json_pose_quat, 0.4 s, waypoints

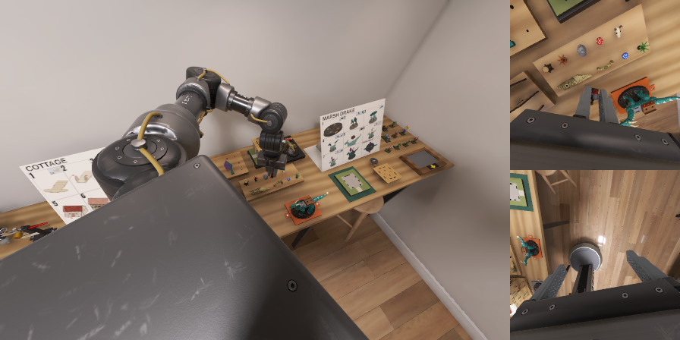R 513 -279 449, 0 0 -100, 0 -100 0, 110. L 438 350 153, 10 -2 -100, 56 -83 7, 15. Base. Head 50 53. Camera 98 58 759, 39 47 -80, 77 -64 0
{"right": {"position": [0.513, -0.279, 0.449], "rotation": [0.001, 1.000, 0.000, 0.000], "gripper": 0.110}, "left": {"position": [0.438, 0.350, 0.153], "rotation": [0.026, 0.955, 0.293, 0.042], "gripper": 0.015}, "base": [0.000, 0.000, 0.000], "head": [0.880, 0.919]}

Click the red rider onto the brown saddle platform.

{"right": {"position": [0.513, -0.280, 0.449], "rotation": [0.000, 1.000, 0.000, 0.000]}, "left": {"position": [0.478, 0.232, 0.148], "rotation": [0.025, 0.994, -0.038, 0.099], "gripper": 0.000}}
